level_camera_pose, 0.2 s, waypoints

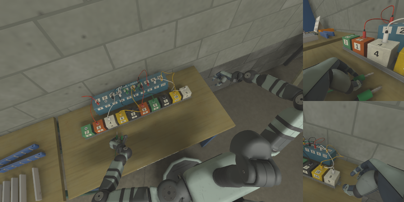R 342 849 561, -56 82 -15, -25 1 97, 16, tips 13 20 104, 12 59 105, 6 37 63, -8 34 55. L -317 1098 284, -4 74 67, 100 0 6, 3, tips 13 -28 104, 13 -49 105, 5 -37 57, -8 -34 51. Base. Camera 1915, -6 89 46, 100 6 0
R586712390444582485475501597016t500500500i500500500m500500500r500500500 L421775321496574567600500506003t500500500i500500500m500500500r500500500 B500500500

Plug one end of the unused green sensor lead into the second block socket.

L420771321496574568600500507000t501495499i501505498m500500497r500500499
